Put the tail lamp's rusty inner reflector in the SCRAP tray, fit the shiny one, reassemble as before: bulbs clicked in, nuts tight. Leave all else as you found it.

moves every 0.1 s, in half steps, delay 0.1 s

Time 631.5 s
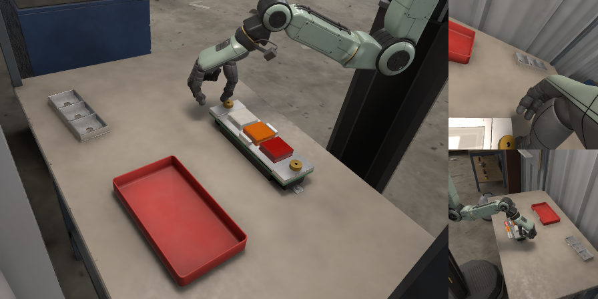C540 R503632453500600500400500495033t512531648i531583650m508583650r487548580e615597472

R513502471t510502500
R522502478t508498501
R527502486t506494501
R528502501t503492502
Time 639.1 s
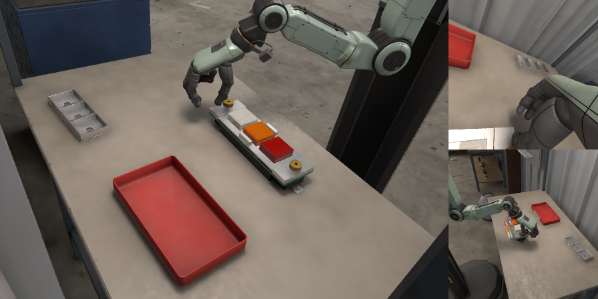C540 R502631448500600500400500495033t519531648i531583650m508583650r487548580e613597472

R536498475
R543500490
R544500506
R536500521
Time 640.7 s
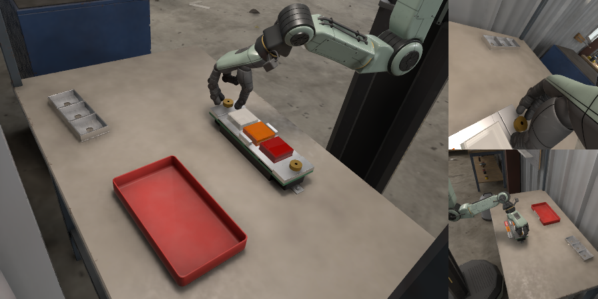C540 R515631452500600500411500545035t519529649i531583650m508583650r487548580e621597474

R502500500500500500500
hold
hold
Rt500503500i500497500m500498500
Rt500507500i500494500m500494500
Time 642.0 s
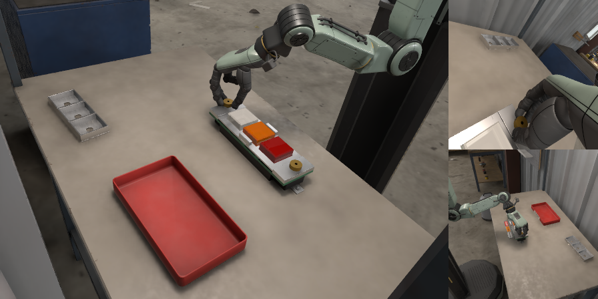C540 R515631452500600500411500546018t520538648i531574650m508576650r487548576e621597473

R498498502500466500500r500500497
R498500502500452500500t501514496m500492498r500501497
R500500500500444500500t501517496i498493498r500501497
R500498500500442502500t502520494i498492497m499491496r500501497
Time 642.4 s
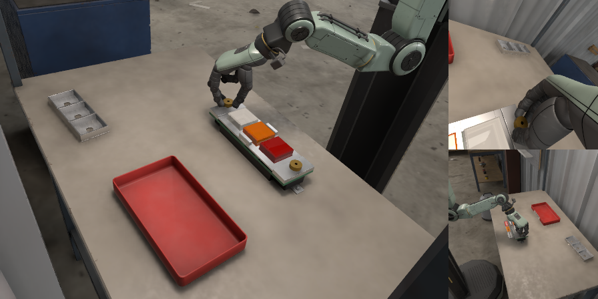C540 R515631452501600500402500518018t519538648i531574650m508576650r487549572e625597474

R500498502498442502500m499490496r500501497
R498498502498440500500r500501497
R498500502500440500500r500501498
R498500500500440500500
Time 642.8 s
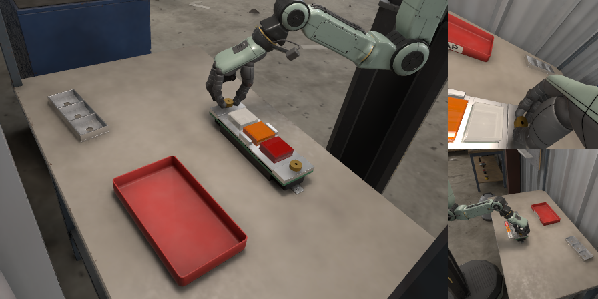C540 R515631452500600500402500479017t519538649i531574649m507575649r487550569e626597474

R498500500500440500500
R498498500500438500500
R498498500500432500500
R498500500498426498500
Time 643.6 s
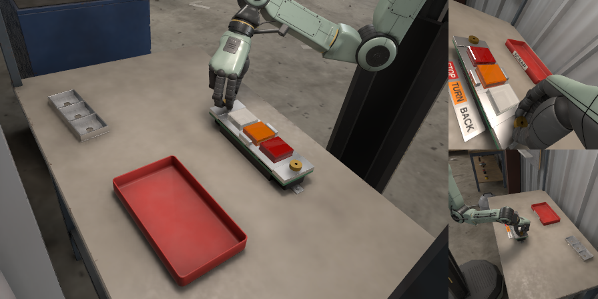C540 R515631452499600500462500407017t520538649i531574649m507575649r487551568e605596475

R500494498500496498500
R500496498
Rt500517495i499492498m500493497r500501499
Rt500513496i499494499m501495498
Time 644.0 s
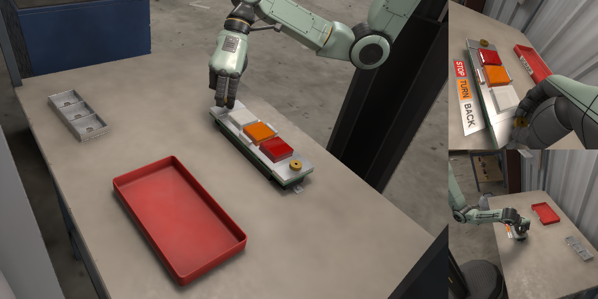C540 R515630452500600500470500405017t520538649i531574649m507575649r487551568e601595475

hold
R502496500t501510497i499495498m500495498
R500488500t501508498i499496499m500495499
R495482508500504500500t501507499i499497499m500496499
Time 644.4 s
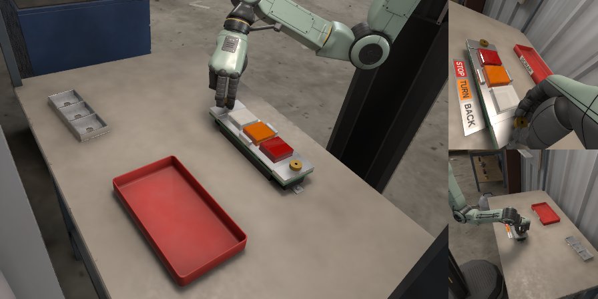C540 R515630452500600500470500405018t519538648i531574650m508576650r486552567e601595475

R486478521500512500500t501506499r500500501
R477484534500522500500t501505498i499497499m500497498r500499502
R470496545500530500500t501505499m500497499
R468512547500532500500i499498500r500499502
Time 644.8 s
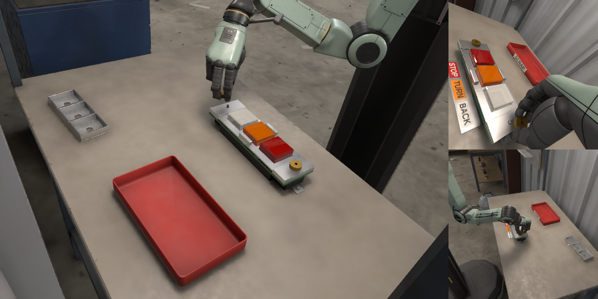C540 R512626456500600500462500408018t519537649i531574650m508576650r487551568e600595476

R470526543500528500500r500499502
R477538534502522500500
R488546517i500497499
R498552504t500506498
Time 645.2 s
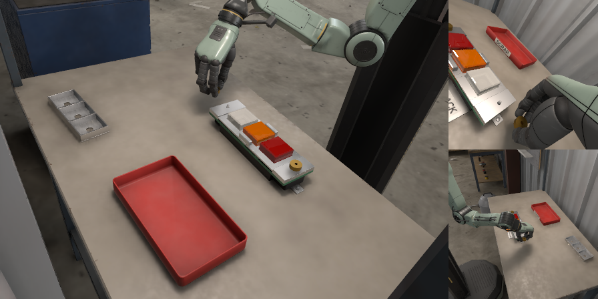C540 R506631465501600500443500418019t519537649i531575651m508576650r487550570e600595477

R500552500500500502500
R502542500
R502528500
R500516498
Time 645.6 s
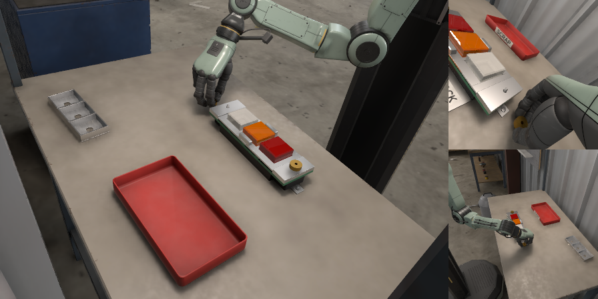C540 R505642466500600500442500418019t519538649i531574650m508576650r487550571e602595477

R500506498
hold
hold
Rt501504499
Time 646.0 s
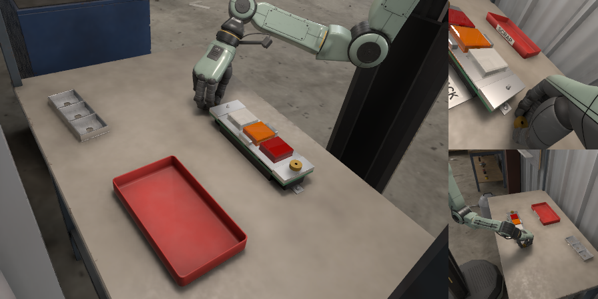C540 R505644466500600500442500418019t519538648i531574650m508576650r487550571e602595477

Rt500502500i500499500m500499500
Rt500499500i500501500m500501500
hold
Rt500499500i500501500m500501500
Rt500499500i500501500m500501500
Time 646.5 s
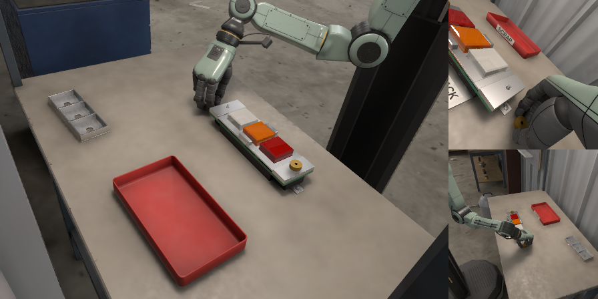C540 R505644466500600500442500418021t518536649i532576650m508577650r487550571e602595477

Rt500497500i500503500m500503500
Rt500493500i499508500m500507500r500499502
Rt501492500r500499505
Rt501495500r500499506
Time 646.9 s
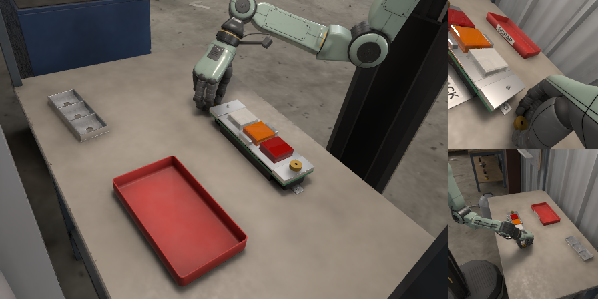C540 R505644466500600500442500418033t518530649i531583650m508583650r487549573e602595477

Ri500501500m500501500r500499506
Rm500500499
Rt500501500r500500502
R500490500m500499500r500500501
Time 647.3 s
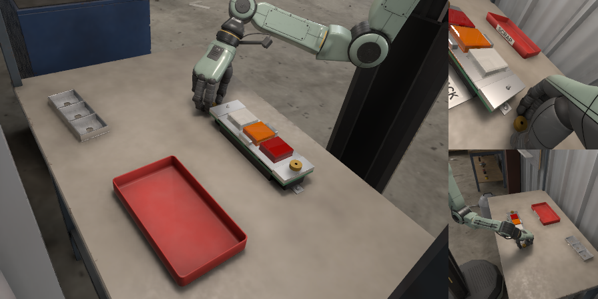C540 R505644466500600500442500418036t519528649i531584650m508584650r487548579e602595477

R500476500
R500458500r500500501
R500444500
R502438498
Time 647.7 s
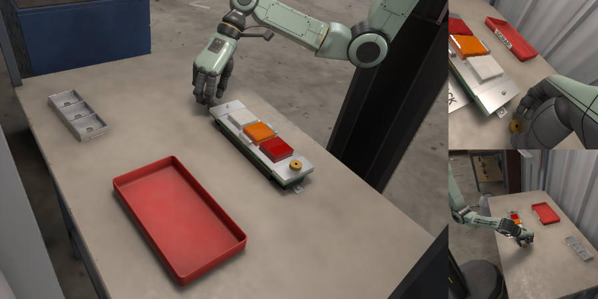C540 R505637466500600500442500418035t519529649i531584650m508583650r487548580e602595477

R507438491500502500500
R523454466500504500500
R542476438500506498500
R553492421500508498500
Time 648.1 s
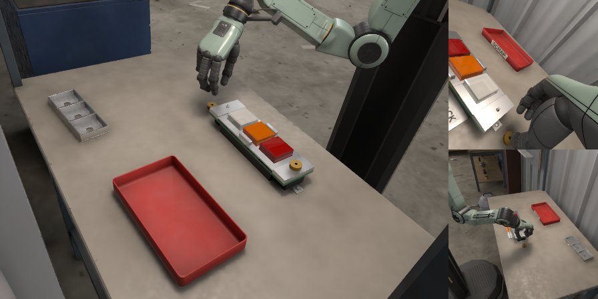C540 R510625459500600500440500420035t519529649i531584650m508583650r487548580e605596475

R558498415500510500500
R558500415498510500500
R558500415498510500500
R556500417498510500500
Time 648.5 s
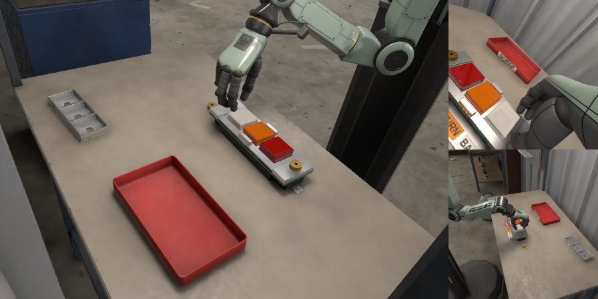C540 R521625442500600500435500424035t519529649i531584650m508583650r487548580e616597473

R556500415498510500500
R556500417498508500500
R556500419498508500500
R553502421498510500500
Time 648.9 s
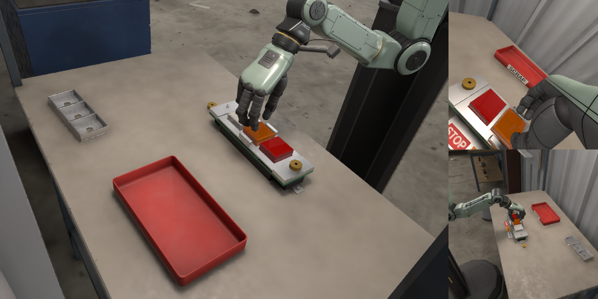C540 R536625422500600501428500430035t519529649i531584650m508583650r487548580e629596477

R553500423498508500500
R553500425498508500500
R551500424498508500500
R544508432498508500500
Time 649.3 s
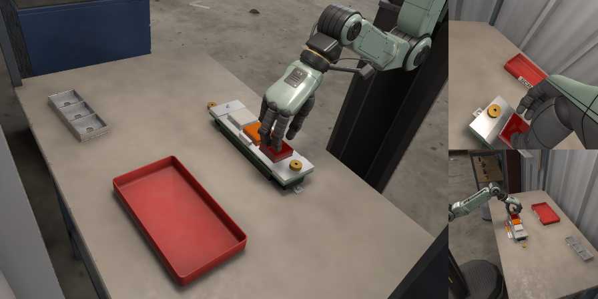C540 R547625405500600500424500435035t519529649i531584650m508583650r487548580e629596481

R533520449
R519530468500502500500
R503530484
R493524491
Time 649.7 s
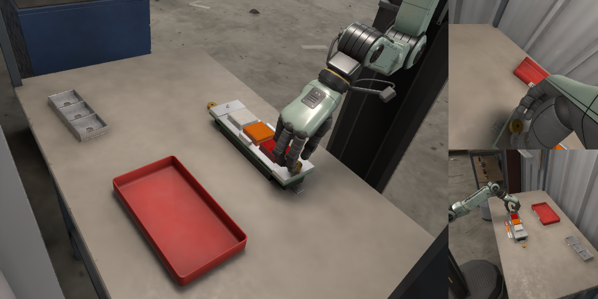C540 R552631397499600501422500437035t519529649i531584650m508583650r487548580e628596482

R485512491
R487502491
hold
hold
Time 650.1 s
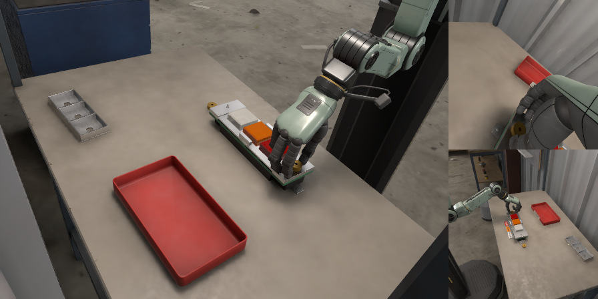C540 R550632396500600500422500437041t519523649i531583650m508583650r487548580e626596480

Rt501508499
Rt501509499
R492502501t501510499
R481502506t501511499
R473500506t501512499
R470500499t500514498
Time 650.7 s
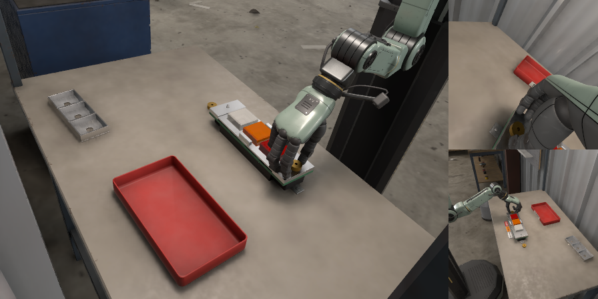C540 R549632397500600500422500437041t520523650i531583650m508583650r487548580e626596479

R469500489t500516498
R474500478t502518497
R487500471498502500500t506515497
R501500470t506508498
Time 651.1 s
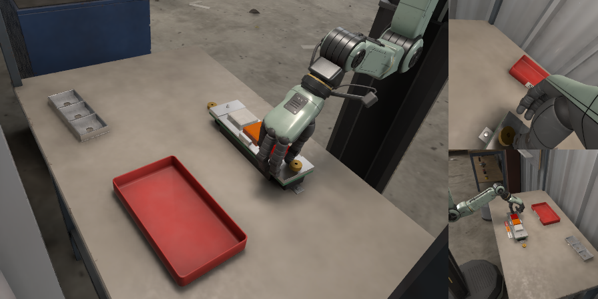C540 R543632394500600500422500437028t516536648i531583650m508583650r487548580e622597475

R512500477t503498501
R518498484t499491502
R521498492t499490502
R524500500t499492501
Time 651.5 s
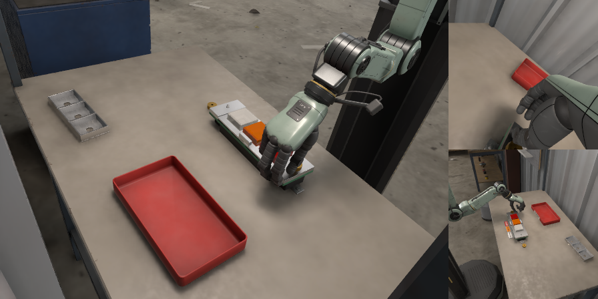C540 R545632390500600500422500438027t521537648i531583650m508583650r487548580e621597474

R525502510t499490502
R524502520t498488502
R515502530t496487502
R503502532t493487502
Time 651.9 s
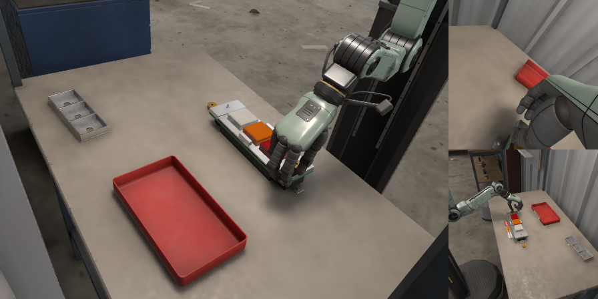C540 R550632390500600499422499438029t524535648i531583650m508583650r487548580e624597477

R489502531t492490501
R478500522t492497500
R473500512t494502499
R474500502t498504499
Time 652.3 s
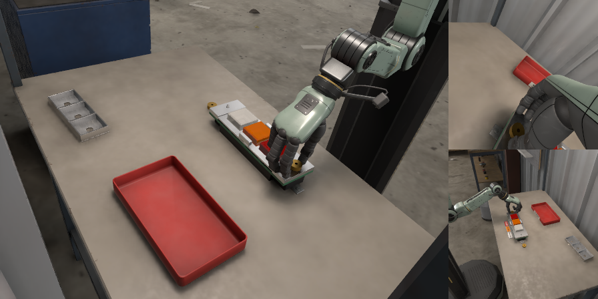C540 R548632396500600500422500438044t517520650i531583650m508583650r487548580e626596479

R475500492t500507499
R482500482t502508499
R490500475t504509499
R499498470t506510499
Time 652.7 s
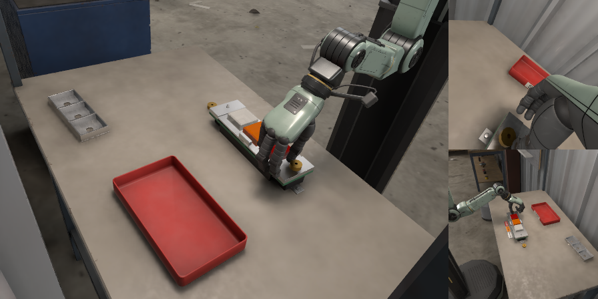C540 R543632395500600500422500438041t512523649i531583650m508583650r487548580e622597475

R511500471500500500500t509509499
R522500478t511505500
R529502489t510500501
R530502499t507496502
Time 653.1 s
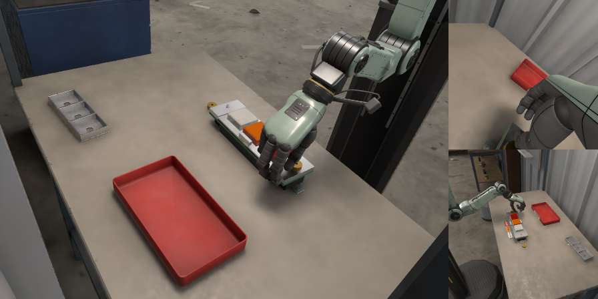C540 R545631389500600500422500437028t519536647i531583650m508583650r487548580e621597474

R527502511t504494502
R520500520t501493501
R512502525t498492501
R501502528t495491501
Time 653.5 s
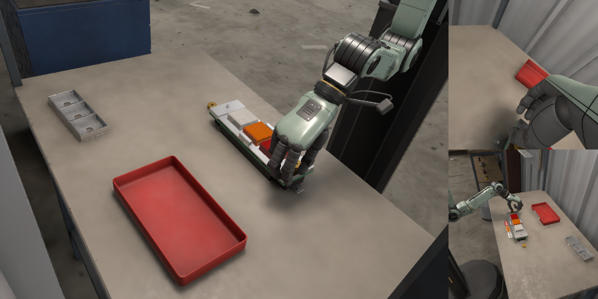C540 R550632391500600500422500438030t527534648i531583650m508583650r487548580e625597478

R491502527t492493501
R482500524t490496501
R472500516t490501500
R470500501t491505499
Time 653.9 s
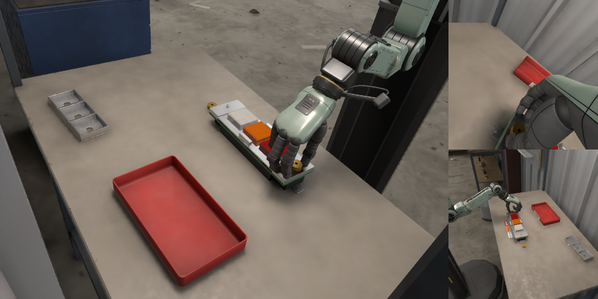C540 R549632396500600500422500438043t522521650i531583650m508583650r487548580e626596479

R471500489t494508499
R478498480t498510498
R488498475t503510499
R499498472t506509499
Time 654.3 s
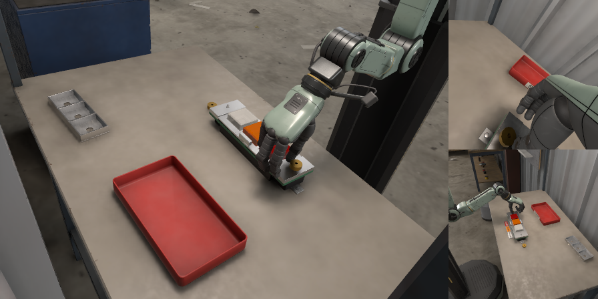C540 R543632394500600500422500438039t511525648i531583650m508583650r487548580e622597475

R511500473t508507500
R520500478t509503500
R527502488t509498501
R530502499t507495501
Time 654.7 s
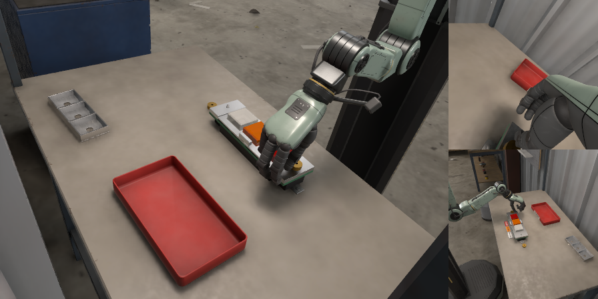C540 R545631389500600500422500437027t517537647i531583650m508583650r487548580e621597474

R527502511t505493502
R520502520t502491502
R514502525t499489502
R503502528t495489502
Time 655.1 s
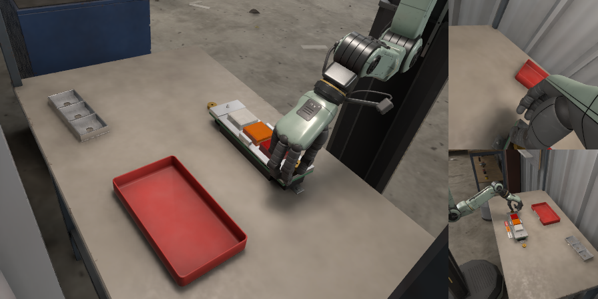C540 R550631391500600500422500438028t526536648i531583650m508583650r487548580e624597477

R496502526t493490501
Rt491495500
R495500506t491500499
Rt492503499
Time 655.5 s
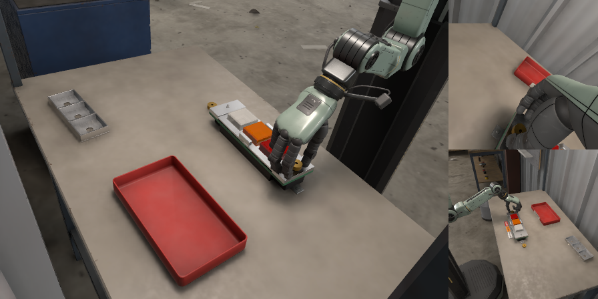C540 R550632395500600500422500438041t523523649i531583650m508583650r487548580e626596480

Rt494505499
Rt496506499
Rt497507499
Rt498508499
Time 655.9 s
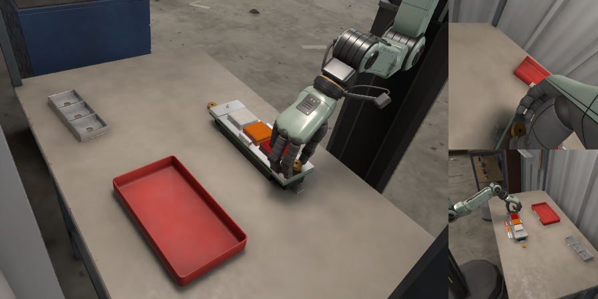C540 R550632395500600500422500438041t517523649i531583650m508583650r487548580e626596480

Rt499509499
Rt500510499
Rt500511499
R490500501t501511499
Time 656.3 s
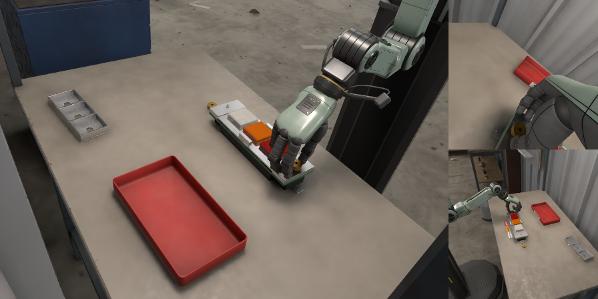C540 R550632396500600500422500438040t517524649i531583650m508583650r487548580e626596480

R479500508t501512499
R471498505t501513498
R468498495t502514498
R471498485
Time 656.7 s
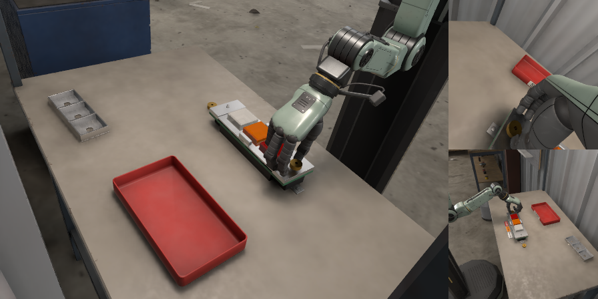C540 R548632397500600500422500438039t516526649i531583650m508583650r487548580e626596479

R480498476t506511498
R493500471t507507499
R505500472t506502500
R512500477t503498501
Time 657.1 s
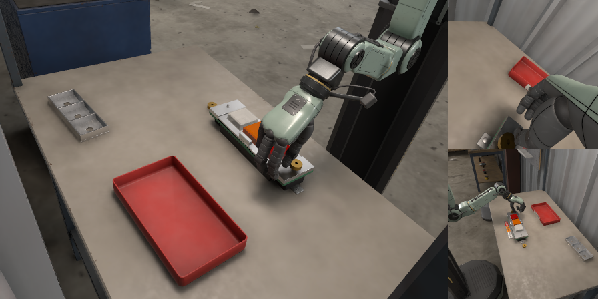C540 R543632392500600500422500437025t520539647i531583650m508583650r487548580e621597474

R518500484t502495501
R523500492t499492501
R526500502t498491501
R523500512t497489502
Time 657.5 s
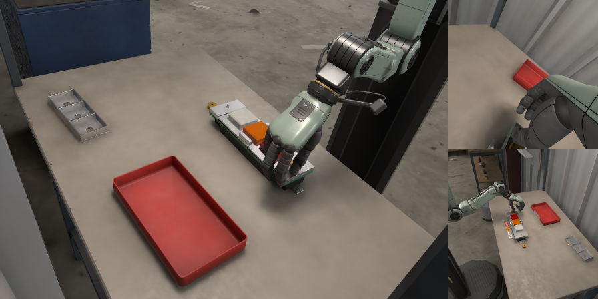C540 R547631389500600500422500438026t522538647i531583650m508583650r487548580e622597475

R520500522t496487502
R511502529t495487502
R499502532t493487501
R487502529t491492500
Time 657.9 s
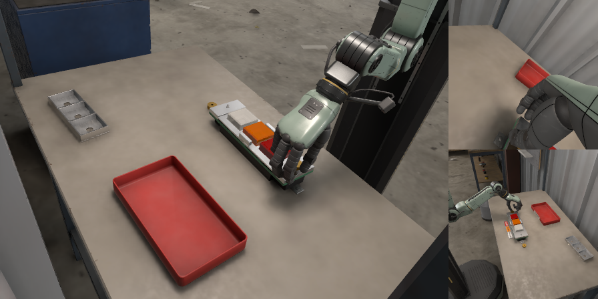C540 R551631392500600500422500438034t525530649i531583650m508583650r487548580e625597478

R478500522t492498500
R473500510t495503500
R472500497t498504500
R475500488t500506499
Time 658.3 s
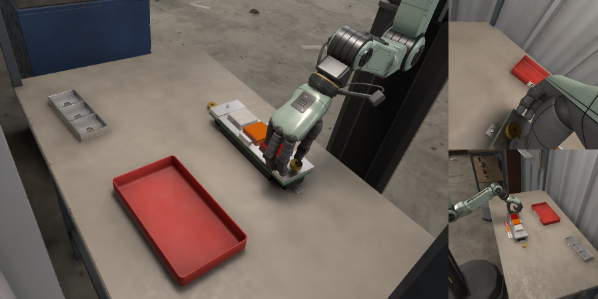C540 R546632397500600500422500438043t515521649i531583650m508583650r487548580e625597478

R482498480t503507499
R492498475t505509499
R503498472t507509499
R513500473t510508500
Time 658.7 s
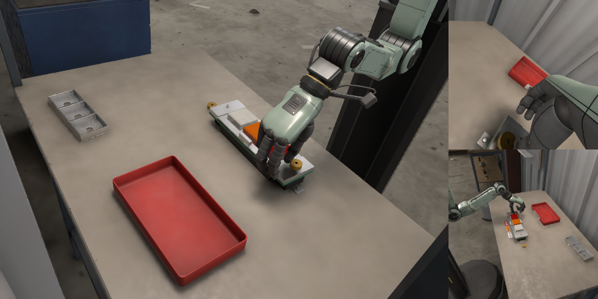C540 R543631393500600500422500437037t511527648i531583650m508583650r487548580e621597474

R522502478t511503501
R529502489t510498501
R532502501t507495501
R527502513t504493501
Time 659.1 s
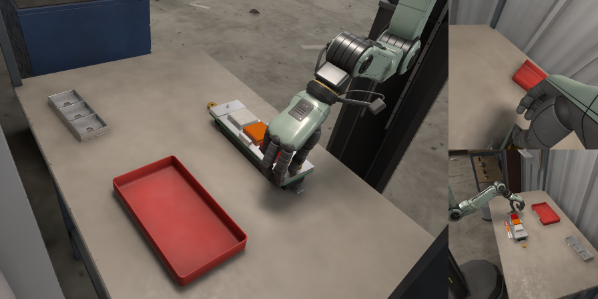C540 R547631389500600500422500437028t522537647i531583650m508583650r487548580e622597475

R520502522t500492502
R510502525t497493501
R499502528t495493501
R489500527t493494501
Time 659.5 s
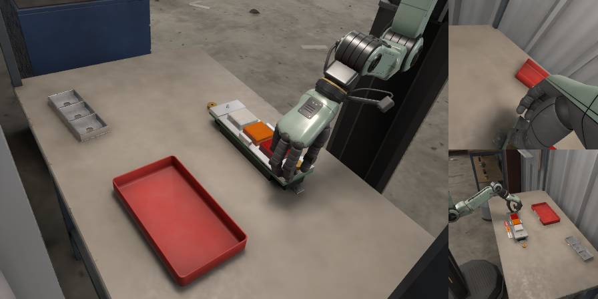C540 R551631393500600500422500438034t528530649i531583650m508583650r487548580e625596479

R480500522t491498500
R473500512t490502500
R470500499t492506499
R473498487t495509499
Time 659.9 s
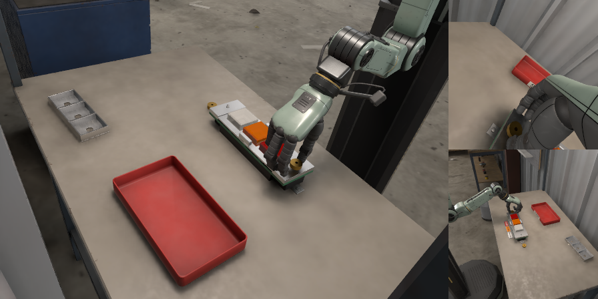C540 R548631397500600500422500438044t520520650i531583650m508583650r487548580e626596479

R480498478t499511499
R485498468t503511499
R488500461t506510499
R503500462t508507499
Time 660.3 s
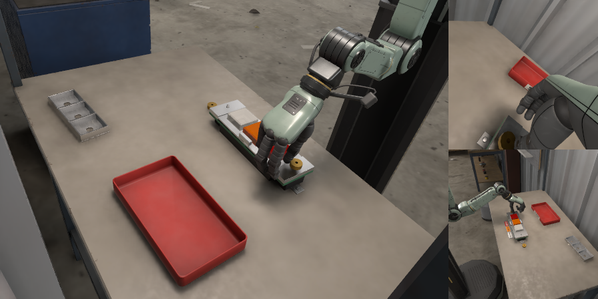C540 R542631392500600500422500437034t512530648i531583650m508583650r487548580e620597473

R525500468t506502500
R540498484t502497501
R544498502t501495501
R538500520
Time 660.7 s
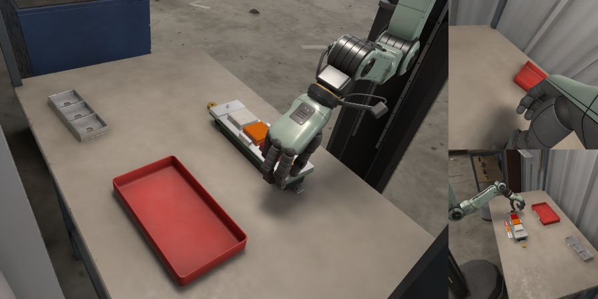C540 R548631387500600500422500438032t520532649i531583650m508583650r487548580e621597475

R529500533t500498500
R514500539
R498502542
R493502533
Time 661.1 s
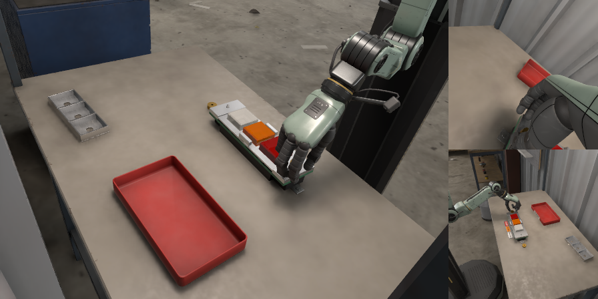C540 R553631394500600500422500438035t520529649i531583650m508583650r487548580e627596481

R498500518
R502498504500508500500
R502500500500522500500
R502500500502536500500
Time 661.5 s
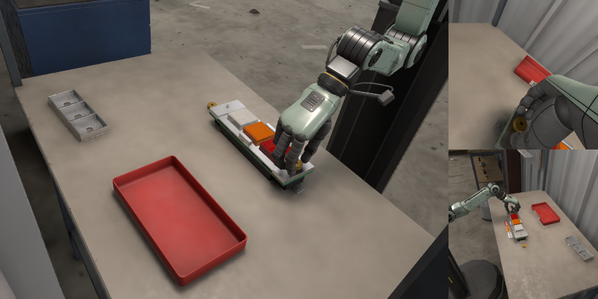C540 R553631398500600499420500439035t520529649i531583650m508583650r487548580e628596482

R500500500502550500500
R500500498500554500500
R500500498500546500500
R500500498500534500500
